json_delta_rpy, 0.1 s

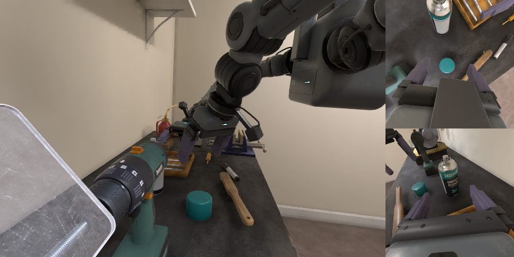R 491 84 114, 25 92 -31, 97 -26 0, 94. L 381 271 157, 32 -32 -89, -71 -71 0, 94. Camera 339 759 324, 13 -97 -21, -99 -14 5

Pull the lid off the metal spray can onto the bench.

{"done": true}
